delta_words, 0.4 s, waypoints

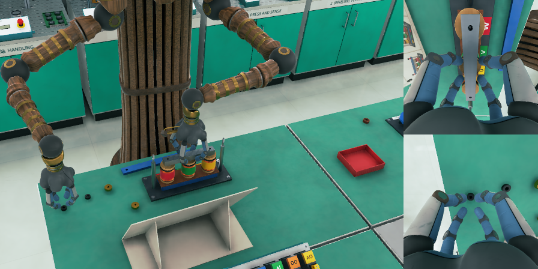R -464 1422 1222, 0 100 0, 92 0 -38, 33, tips 0 -26 179, 27 0 179, 0 27 179, -26 0 179. L 23 1325 1404, 0 100 0, -93 0 38, 57, tips 0 39 178, 38 0 178, 1 -38 178, -37 1 178. Base. Camera 1478, 4 65 76, 100 -6 0

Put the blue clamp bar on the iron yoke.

R up 1 open 1t500499500i500500500m500500500r500500500 L up 11 open 13t500506501i508500501m499492501r492499502 B500500500
